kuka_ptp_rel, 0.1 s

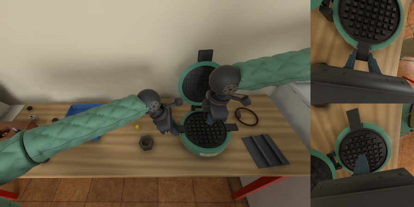R joints 112 21 -98 117 109 -81 2, 572 92 115, 0 -1 -100, -100 -1 0, 0. L joints 117 69 -114 131 113 -61 145, 571 229 63, 0 -48 -88, -100 0 0, 32. Torso joints 453. Camera 243 274 601, 67 6 -74, 1 -100 -7

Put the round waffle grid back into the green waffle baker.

R: PTP_REL {A1 -0.26, A2 -0.33, A3 -0.19, A4 -0.12, A5 -0.41, A6 0.36, A7 0.75}
L: PTP_REL {A1 0.00, A2 -0.28, A3 -0.13, A4 -0.06, A5 -0.34, A6 -0.23, A7 0.34}
L: GRIP(56.5)
